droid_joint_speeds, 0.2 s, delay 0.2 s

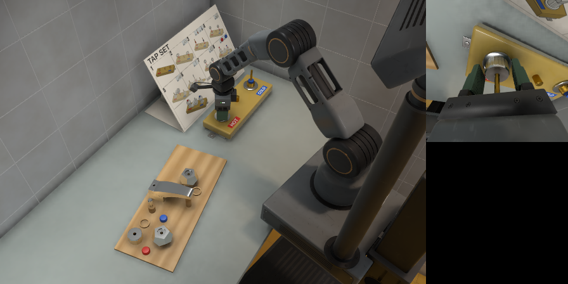R joints 4 45 94 0 40 131, 553 -37 911, 0 0 -100, 70 -72 0, 53. Torso joints 573. Base. Camera -149 724 1938, 46 -47 -76, -71 -70 0

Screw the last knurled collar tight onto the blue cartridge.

[0.00, -0.09, 0.02, 0.00, 0.07, 0.00, 0.39, 0.000, 0.000, 0.000, 0.00]
